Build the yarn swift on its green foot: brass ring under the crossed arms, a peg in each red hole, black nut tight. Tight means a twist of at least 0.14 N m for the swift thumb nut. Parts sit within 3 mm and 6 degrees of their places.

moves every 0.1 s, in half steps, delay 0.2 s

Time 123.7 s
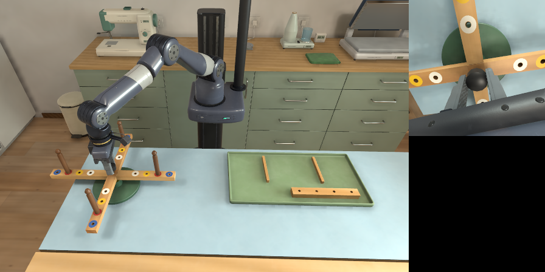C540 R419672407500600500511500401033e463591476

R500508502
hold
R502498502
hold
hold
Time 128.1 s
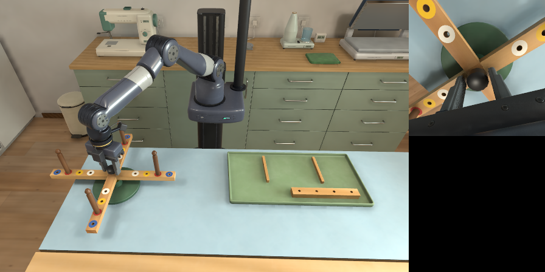C540 R419674407500600500595500467042e462592476

R502498502502416502500
R502500502500398502500
R502498502500396500500
R500498502502394500500
R500498502502392500500
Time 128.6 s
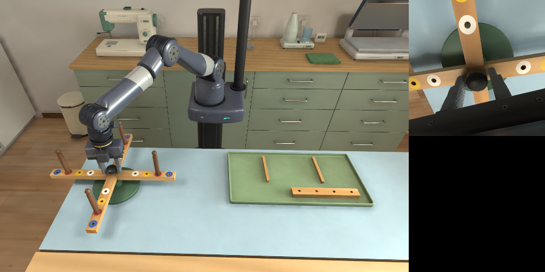C540 R419674407500600500598500520042e463592476

R502498502500394500500
R502498502500396500500
R502498502500392502500
R500498502502394502500
R500498502502396500500
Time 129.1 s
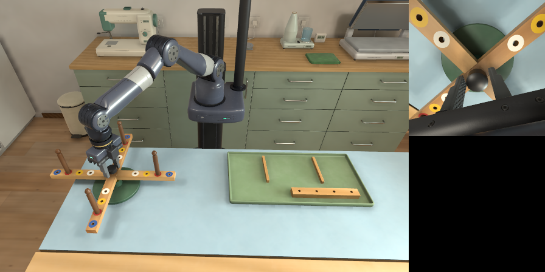C540 R419674407500600500536500593042e462592476

R502498502502396500500
R502498502500394500500
R502498502500394500500
R500498502502394502500
R500498502502394502500
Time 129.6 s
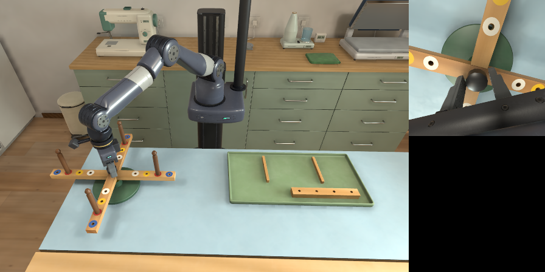C540 R419674407500600500440500580042e462592476

R502498500500392500500
R502498502500396500500
R502498502502394502500
R500498502502394502500
R500498502502394500500
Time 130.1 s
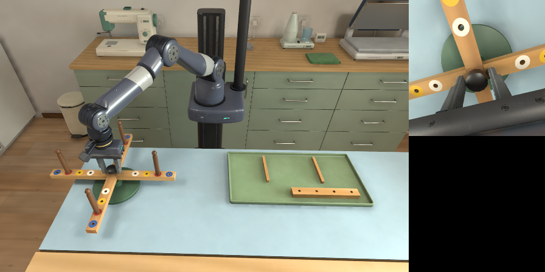C540 R419674407500600500400500492042e462592476

R500498502502394500500
R502498502500396500500
R502500502500396500500
R502498502500394502500
R502498502500402502500
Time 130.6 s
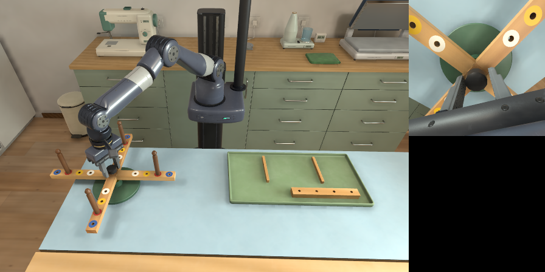C540 R419674407500600500453500412042e462592476

R502498502500438500500
R500498502500478500500
hold
R502498502500502500460
hold
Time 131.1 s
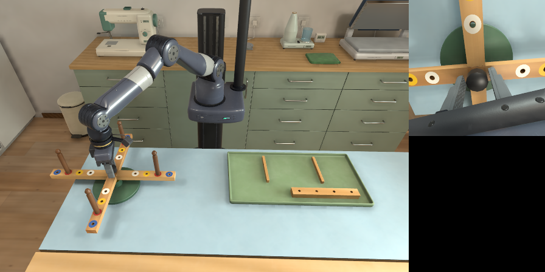C540 R419674407500600500519500402042e462592476

hold
R500498502
R500498502500508500500
R500498502500544500500
R500498502500584500500
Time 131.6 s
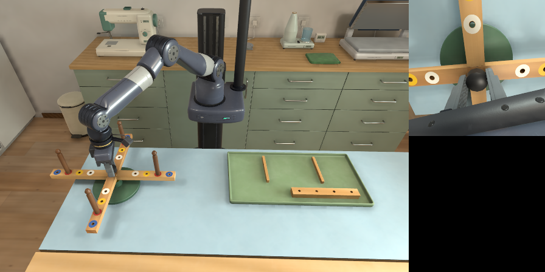C540 R419674407500600500519500402033e462592476

R500498502498604500500
R500498502498604500500
R500498502498606500500
R500498502498606500500
R500498502498608500500
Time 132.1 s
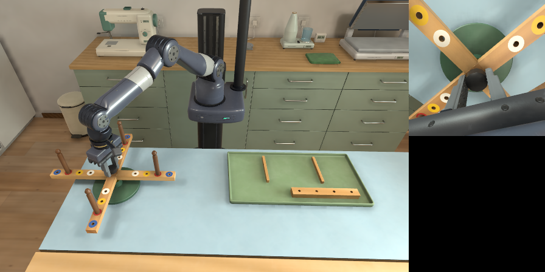C540 R419674407500600501448501414033e462592476

R500498502498608500500
R500498500496606499500
R500498500496604501500
R500498502498604502500
R500498502498606500500
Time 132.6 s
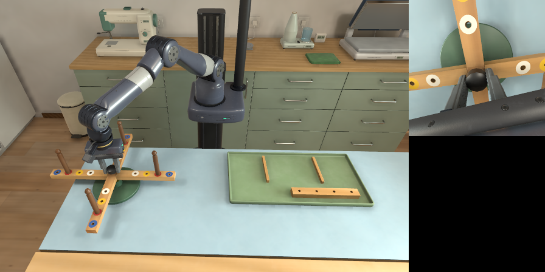C540 R419674407500600501400500498033e462592476

R500498502498606500500
R500498502498608500500
R500498502498606500500
R500498502498606502500
R500498502496608501500
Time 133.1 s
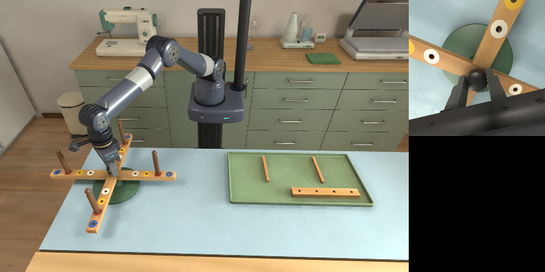C540 R419674407500600501445499583033e462592476

R500498502496606499500
R500498502496604499500
R500498502496606501500
R500498502496606501500
R500498502496608501500
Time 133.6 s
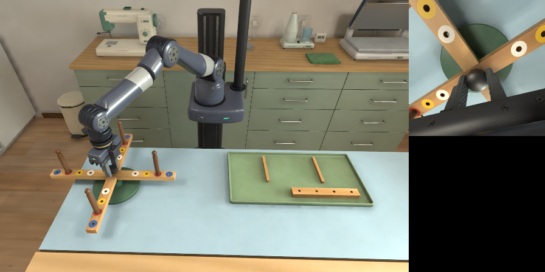C540 R419674407500600501541499591033e462593476

R500498502496606501500
R500498502498608502500
R500498502498606502500
R500498502498598502500
R500498502498562502500
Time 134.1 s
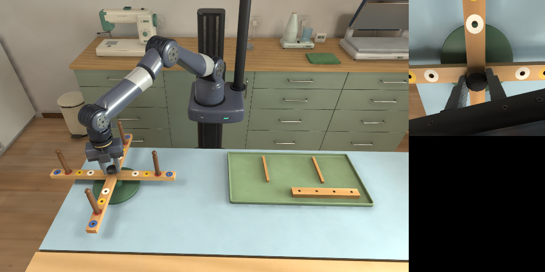C540 R419674407501600501599499514033e462593476

hold
R500498502500504502500
hold
hold
R500498502500500502510
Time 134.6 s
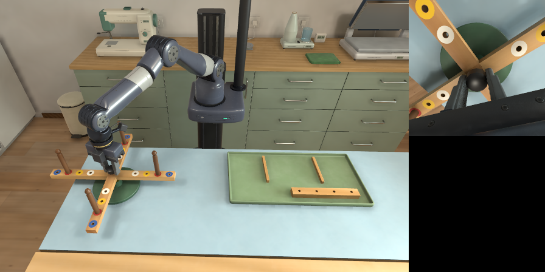C540 R419674407501600500594499467033e462592476

R500498502500500502509
hold
hold
R502498502500492500500
R502498502500454500500
